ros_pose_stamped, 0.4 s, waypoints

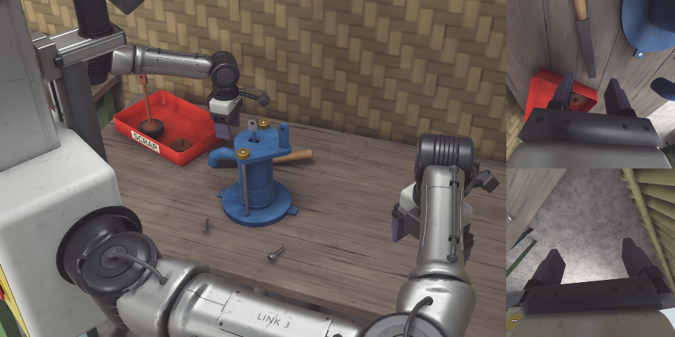R 461 -401 357, 0 0 -100, 0 -100 0, 94. L 609 353 129, -1 0 -100, -86 -50 1, 52. Base. Camera -169 -809 1083, 47 63 -62, 79 -62 -4
right_pose: {position: {x: 0.4610, y: -0.4005, z: 0.3571}, orientation: {x: 1.000, y: 0.000, z: 0.000, w: 0.001}}
right_gripper: {position: 0.0940}
left_pose: {position: {x: 0.6095, y: 0.3533, z: 0.1292}, orientation: {x: 0.867, y: -0.497, z: -0.001, w: 0.003}}
left_gripper: {position: 0.0518}
base: {forward: 0.0000, left: 0.0000, turn_left: 0.000}

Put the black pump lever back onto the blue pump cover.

right_pose: {position: {x: 0.4610, y: -0.4006, z: 0.3571}, orientation: {x: 1.000, y: 0.000, z: 0.000, w: 0.001}}
left_pose: {position: {x: 0.6103, y: 0.3554, z: 0.0534}, orientation: {x: 0.939, y: -0.343, z: 0.001, w: 0.002}}
base: {forward: -0.0001, left: 0.0000, turn_left: 0.000}
